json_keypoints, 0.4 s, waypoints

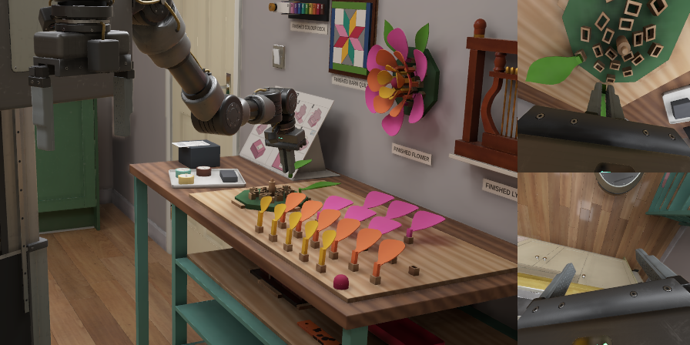R 504 -278 1261, 0 0 -100, 0 100 0, 110. L 36 889 939, 0 25 -97, -100 -1 -1, 9. Base. Camera 1203 -893 1432, -57 79 -23, 81 59 2
{"right": {"points": [504.4, -278.0, 1380.7, 504.4, -342.9, 1260.7, 504.4, -212.9, 1260.8]}, "left": {"points": [35.8, 858.9, 1055.7, 21.6, 888.5, 939.4, 51.0, 888.8, 939.6]}, "base": [0.0, 0.0, 0.000]}

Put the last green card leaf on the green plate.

{"right": {"points": [504.8, -278.3, 1380.5, 504.8, -343.2, 1260.5, 504.8, -213.2, 1260.5]}, "left": {"points": [21.9, 867.6, 1037.8, 6.3, 896.1, 921.4, 35.7, 897.2, 921.4]}}
